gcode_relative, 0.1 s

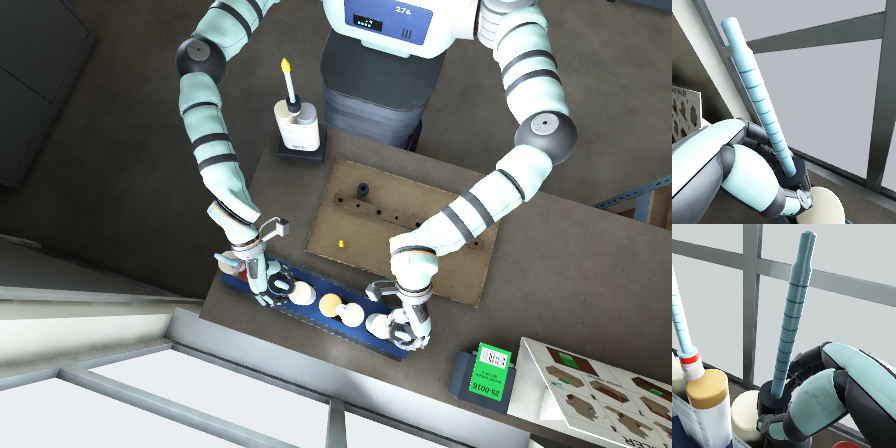R 715 -25 244, -1 57 -82, 100 0 0, 36, tips 12 16 104, 18 64 106, 3 64 105. L 730 220 245, 41 -24 -88, -51 -86 0, 36, tips 13 -15 105, 18 -64 106, 3 -63 105. Base. Camera 721 89 1061, -20 -7 -98, -31 95 0

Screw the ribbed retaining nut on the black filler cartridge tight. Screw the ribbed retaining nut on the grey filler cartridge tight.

T1 G91 G1 X-0.8 Y0.4 Z0.0 A0.0 B0.0 C0.0 S35.8
T2 G91 G1 X-0.4 Y0.5 Z0.2 A0.0 B0.0 C0.0 S36.2
